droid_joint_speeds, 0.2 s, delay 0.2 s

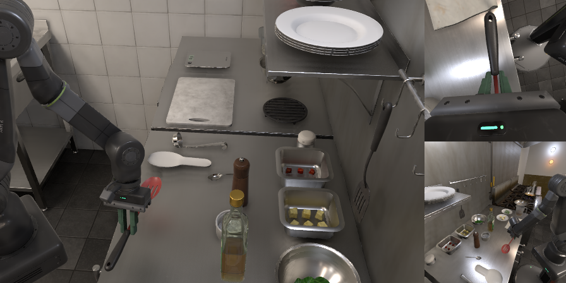R joints 24 30 115 -21 44 -43, 314 -239 81, -21 -17 -96, -58 82 -2, 17. Torso joints 530. Camera 52 -891 905, 50 60 -62, 76 -65 0

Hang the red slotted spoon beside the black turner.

[0.00, -0.32, -0.30, -0.15, 0.44, -0.63, 1.00, 0.000]
